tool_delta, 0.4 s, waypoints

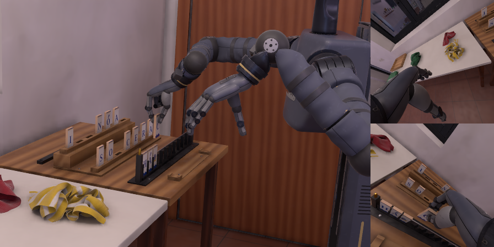R -59 488 1906, -3 100 1, -94 -3 34, 3, tips 15 38 124, 23 56 126, 6 56 125, -10 43 56, -22 41 51. L 94 361 1342, 0 100 0, 100 0 3, 96, tips 15 12 123, 21 -106 124, 4 -106 125, -13 -107 122, -28 -104 102. Base. Camera 654, 2 25 97, 100 -6 0

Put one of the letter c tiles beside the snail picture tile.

R497487539501500500497t502517494i498491496m500492496r500500500l500500500 L500500500 B500500500
